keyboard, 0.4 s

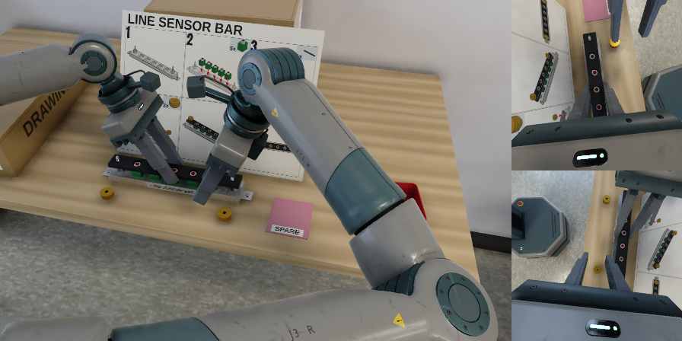R -85 512 500, -41 91 10, 22 0 97, 42. L -161 563 594, 41 91 -9, -22 0 -98, 31. Camera 604, 0 69 73, 100 -1 0

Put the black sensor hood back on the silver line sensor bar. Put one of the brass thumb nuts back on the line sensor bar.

R> s1 z4 L> a1 f2 z14
